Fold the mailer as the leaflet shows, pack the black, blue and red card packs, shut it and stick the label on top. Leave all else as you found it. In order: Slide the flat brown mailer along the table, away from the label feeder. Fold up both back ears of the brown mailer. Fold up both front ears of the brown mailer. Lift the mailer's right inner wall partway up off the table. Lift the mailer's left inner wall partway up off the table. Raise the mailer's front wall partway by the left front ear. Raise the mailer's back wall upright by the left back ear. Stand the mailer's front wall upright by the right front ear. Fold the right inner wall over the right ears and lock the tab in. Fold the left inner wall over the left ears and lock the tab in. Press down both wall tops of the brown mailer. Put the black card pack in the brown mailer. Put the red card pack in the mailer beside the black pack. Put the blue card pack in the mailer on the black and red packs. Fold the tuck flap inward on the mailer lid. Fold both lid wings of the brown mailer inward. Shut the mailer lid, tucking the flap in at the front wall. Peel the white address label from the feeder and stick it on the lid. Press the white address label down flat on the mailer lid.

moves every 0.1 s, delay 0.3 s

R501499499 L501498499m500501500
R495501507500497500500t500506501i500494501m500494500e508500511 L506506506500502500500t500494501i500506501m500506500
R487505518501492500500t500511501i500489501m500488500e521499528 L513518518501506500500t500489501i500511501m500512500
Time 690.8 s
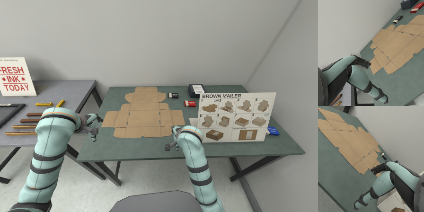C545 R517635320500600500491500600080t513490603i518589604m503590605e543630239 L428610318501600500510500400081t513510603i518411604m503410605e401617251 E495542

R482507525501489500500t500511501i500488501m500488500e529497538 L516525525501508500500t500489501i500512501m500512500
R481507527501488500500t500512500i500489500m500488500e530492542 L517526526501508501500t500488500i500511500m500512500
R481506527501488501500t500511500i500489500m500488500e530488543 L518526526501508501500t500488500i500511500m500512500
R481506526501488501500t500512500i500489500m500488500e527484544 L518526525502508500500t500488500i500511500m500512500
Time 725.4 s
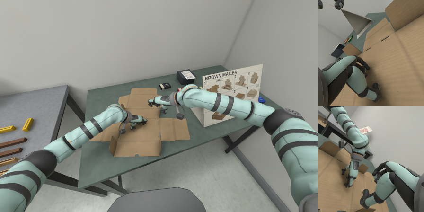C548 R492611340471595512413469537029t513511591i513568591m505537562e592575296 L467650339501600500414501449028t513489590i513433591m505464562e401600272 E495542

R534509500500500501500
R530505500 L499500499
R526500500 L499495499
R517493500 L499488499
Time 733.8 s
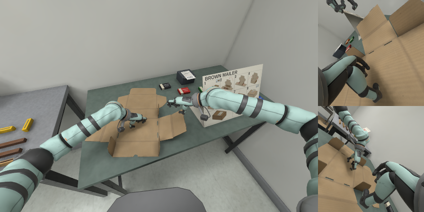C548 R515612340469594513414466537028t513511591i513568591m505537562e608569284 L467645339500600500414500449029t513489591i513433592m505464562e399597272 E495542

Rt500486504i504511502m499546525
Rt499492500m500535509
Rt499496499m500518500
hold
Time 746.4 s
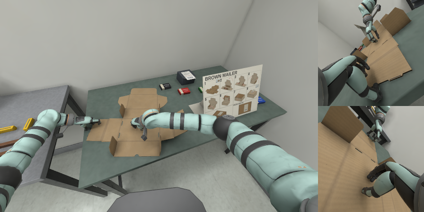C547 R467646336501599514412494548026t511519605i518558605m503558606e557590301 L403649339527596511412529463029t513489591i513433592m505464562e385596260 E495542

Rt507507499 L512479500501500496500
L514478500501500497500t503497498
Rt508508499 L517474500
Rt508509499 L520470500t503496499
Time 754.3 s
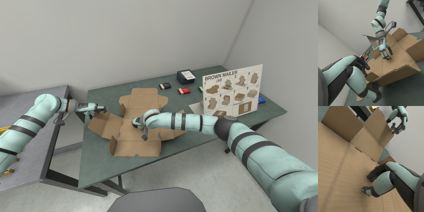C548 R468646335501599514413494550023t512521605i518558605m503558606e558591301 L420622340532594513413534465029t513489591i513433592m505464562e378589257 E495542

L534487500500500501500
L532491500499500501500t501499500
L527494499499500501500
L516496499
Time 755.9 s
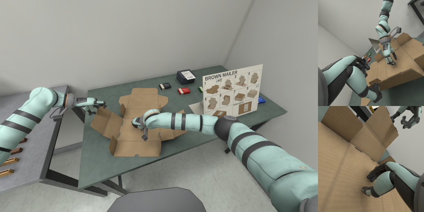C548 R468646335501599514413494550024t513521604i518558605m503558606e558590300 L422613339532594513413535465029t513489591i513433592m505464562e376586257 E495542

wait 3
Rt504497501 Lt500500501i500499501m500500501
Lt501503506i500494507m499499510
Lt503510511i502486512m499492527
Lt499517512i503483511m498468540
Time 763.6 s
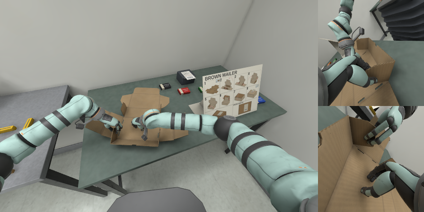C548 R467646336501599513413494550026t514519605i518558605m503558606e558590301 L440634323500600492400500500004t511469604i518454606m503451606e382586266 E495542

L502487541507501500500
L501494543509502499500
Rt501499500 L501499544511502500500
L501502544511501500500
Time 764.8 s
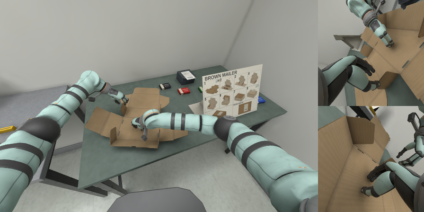C548 R467646335501599513413494550025t514520605i518558605m503558606e557591301 L441626366502598520400501505025t513479604i518442605m504443605e407578290 E495542

Rt499501500
L501500501
L500501501
Rt499501500
Rt499502500
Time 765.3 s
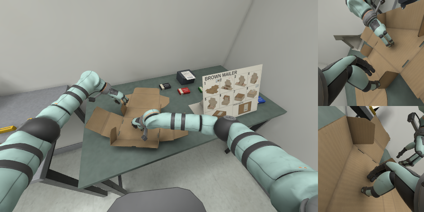C548 R467646335501599513413494550025t513520605i518558605m503558606e558591301 L441626366502598521400501505025t513479604i518442605m504443605e407579290 E495542

hold
hold
L500508502t500496500i500505500m500505500
L500518504
L501521504t500496500i500506500m500505500
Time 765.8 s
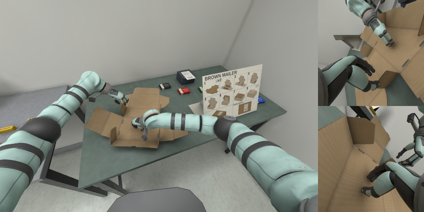C548 R467646335501599513413494550025t513520604i518558605m503558606e558591301 L441627366502598521400501505025t513479604i518442605m504443605e408579290 E495542

Rt499503500 L501519504t500496500i500506500m500505500
L501511502i500506500m500505500
Lt500497501i500506500m500505500
Lt500496501i500506500m500505500
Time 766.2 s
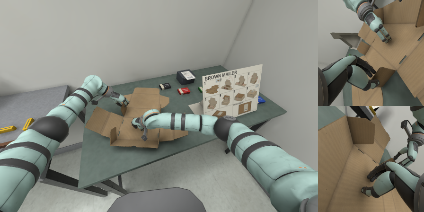C548 R467646335501599513413494550025t513520604i518558605m503558606e558591301 L441634368502598521400501505015t513476604i518448606m504448605e413579291 E495542

Lt500496500i500506500m500505500
Lt500494500m500505500
Rt499503500 Lt500493499
Lt500493498i499506498m500502499
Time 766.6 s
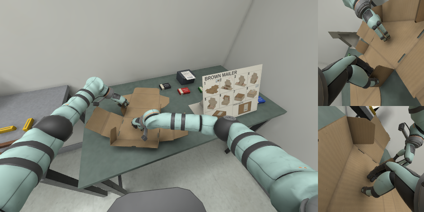C548 R467646335501599513413494550024t513520604i518558605m503558606e558591301 L441636368502598521400501505006t513472605i518455606m504454606e416579292 E495542

L500499500501500500500t502480491i498515493m500506496
L499498496505500500500t504469483i497523488m500511493
Rt499503500 L499496492511500500500t505466479i497524485m501512492
Rt498503500 L499495489514500499500i497525485m500512493
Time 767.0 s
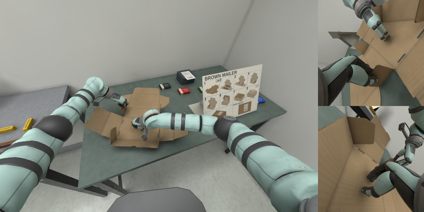C548 R467646335501599513413494550024t513520604i518558605m503558606e558591301 L441636368502598521400500505000t513469605i518457606m504456606e415579292 E495542

L499495487515500499500
Rt498504500 L499496486516500499500
L499497485517500499500
L500497487514501499500
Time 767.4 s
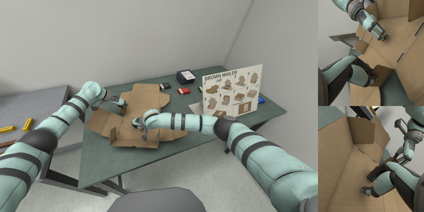C548 R467646335501599513413494550024t513520605i518558605m503558606e558591301 L441634365502593537400500505000t513467604i518458605m503458605e404586284 E495542

L500499490511501499500
L500500491510500499500
L500501490510500499500
L500503487512500499500
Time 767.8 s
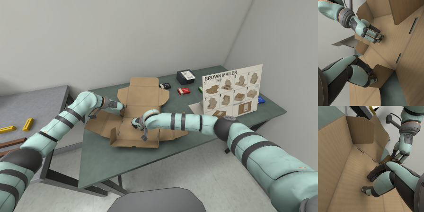C548 R467646335501599513413494550023t513521605i518558605m503558606e558591301 L440633361503582557400500505000t512467604i518458605m503458605e394594272 E495542

L499505484513500500500
Rt497503499 L499507484508500500500
Rt497502499 L499509485501500500500
L499511486493500501500
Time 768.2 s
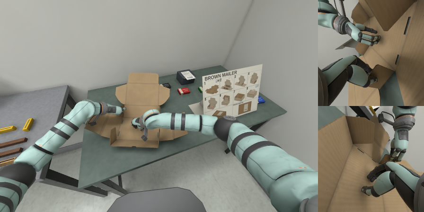C548 R467646335501599513413494550023t513521605i518558605m503558606e558591301 L440633357504570571400500505000t511467604i518458605m503458605e390600263 E495542

L499513488486501501500
Rt498501500 L498515490483501501500
L498516492482500501500
Rt498501501 L499517495483500501500t509466480m502510494
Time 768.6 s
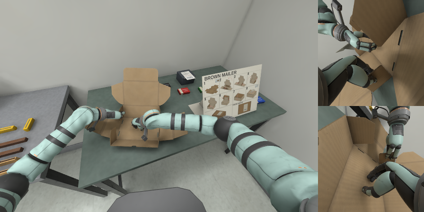C547 R467646336501599513413494550023t512522604i518558605m503558606e557591302 L440635351503571570400500505000t510467604i518458605m503458604e388602257 E495542

R501502504500499500500 L499516498485500501500
R501484505500496500500t499500501 L499512500490500501500
R501463505499493500500
R503452501497491500500t501499500
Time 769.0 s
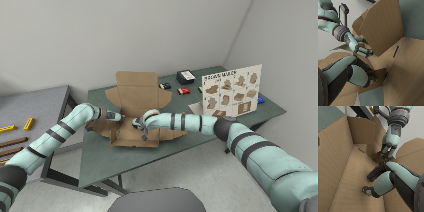C547 R467646336501599513413494550022t512522604i518558605m503558606e557591302 L440639347503585552400501505000t511467604i518458605m502458604e387598262 E495542

R509452497497489500500t502499500e514463514
R523465491496487499500
R537480486495485499500
R544491483495484499500
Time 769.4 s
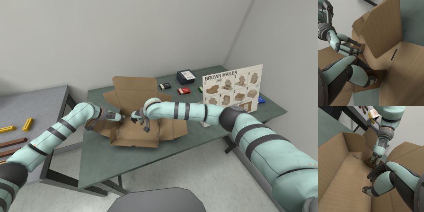C548 R468633336500599511409495542023t511522605i518558605m503558606e560582305 L440640346503588548400500505000t511467604i518458605m501458604e387597262 E495542

R545498480495485499500
R541503477495487499500
R534506476496489499500
R520504484497493499500
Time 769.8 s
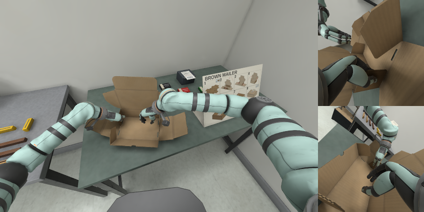C548 R485623329499600505402498518023t513521605i518558605m503558606e575571306 L440640346503588548400500505000t511467604i518458605m502458604e387597262 E495542

hold
hold
hold
hold
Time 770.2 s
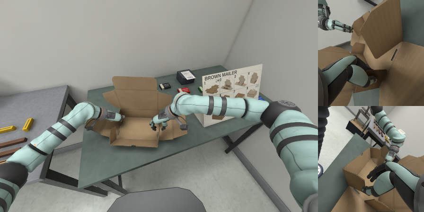C548 R496625321500600501400500505023t513521605i518558605m503558606e588571300 L439640346503588548400500505000t511467604i518458605m502458604e387597262 E495542

hold
R500500500
hold
R499500500
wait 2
R500510501t500504500i500497500m500496500
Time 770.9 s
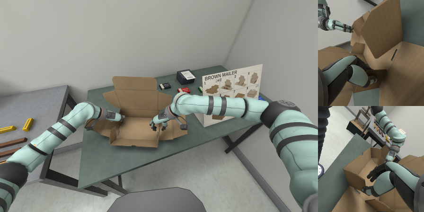C548 R496625321500600500400500505023t513521605i518558605m503558606e588571300 L440640346503588548400500505000t511467604i518458605m502458604e387597262 E495542

R500521502t500506500i500495500m500494500
R499524503m500494500
R499521502t500506500i500495500m500494500
R500513501t500506500i500495500m500494500
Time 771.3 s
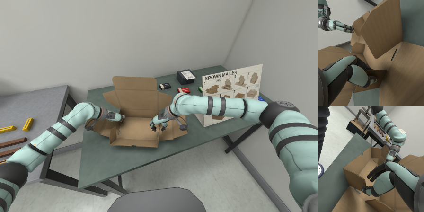C548 R496627322500600500400500505022t513522605i518557605m503557606e588572300 L440640346503588548400500505000t511467604i518458605m502458604e387597262 E495542

Rt500506500i500495500m500494500
Rt500506500i500495500m500494500
Rt500506499i500495500m500494499
Rt500503499i500494500
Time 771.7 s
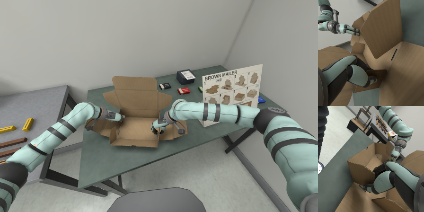C548 R496636323500600500400500505009t513529605i518551605m503550606e586577299 L440640346503588548400500505000t511467604i518458605m502458604e387597262 E495542

Rt500503499i500497500m500497499
Rt502517494i499492496m501494497
R500500500t504530485i498484491m501490494
R500502503499499500500t505537477i498479487m501487492
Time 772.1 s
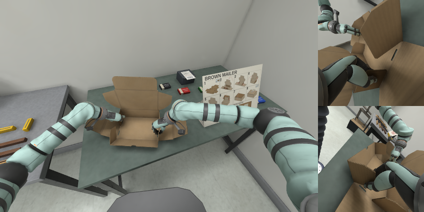C548 R496636322500600500400500505000t513533605i518546606m503545606e586577299 L440640346503588548400500505000t511467604i518458605m502458604e387597262 E495542

R500505505496499500500
R500507508494500500500t505535478m501486492
R501509510493501500500i498479488
R501510511494500500500
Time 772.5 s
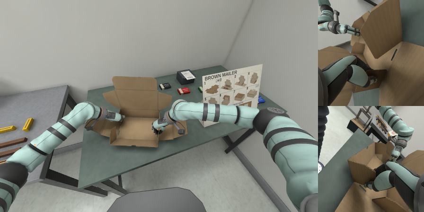C548 R496637323500600499400500504000t513535605i519544605m503544606e585578299 L440640346503588548400500505000t511467604i518458605m502458604e387597262 E495542

R501511510496500500500
R501513509498500500500
R501513508 L500505500500500500500
R500512506 L500505500503499501500
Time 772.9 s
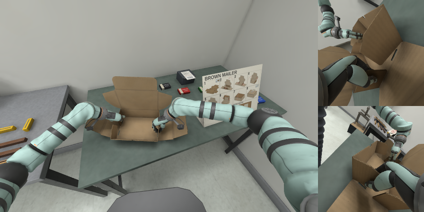C548 R496640327500599490400500504000t513535604i518544605m503545606e582580300 L440640346503588548400500505000t511467604i518458605m502458604e387597263 E495542

R501511505 L500505499507498502500
R501508503 L500504499509498502500
L500504499510498502500
L500503499510498502500
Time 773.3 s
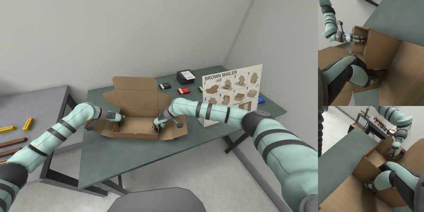C548 R496644330499599487400500504000t513535604i517544605m503545606e579583300 L440640346502587550400500504000t511467604i518458605m502458604e387597262 E495542

L500503500509498502500
L500502500510498502500
L500501499510498502500
L500501499510498502500
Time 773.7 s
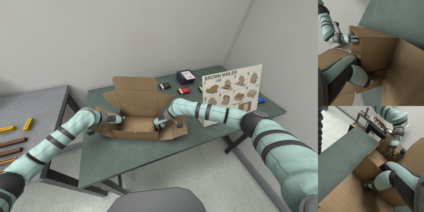C547 R496645331499599487400500504000t514535604i517544605m503544606e579583300 L440640346498579561400497501000t511467604i518458605m501458604e386601256 E495542

Rt503534479m501485491 L500501500511498502500
L501500500511497502500
L501500499510497502500
L500500499506499502500t506466480i497523487m503511494
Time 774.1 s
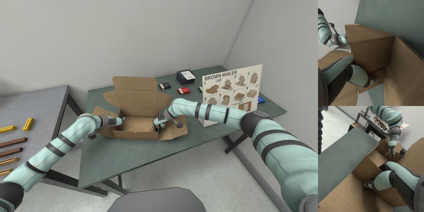C548 R496645331499599487400500504000t514535604i517544605m503544606e579583300 L440640346494568573400494497000t512468604i518459605m501458604e387605251 E495542

L501500500
hold
hold
R501501501t502527486i499484492m500488493
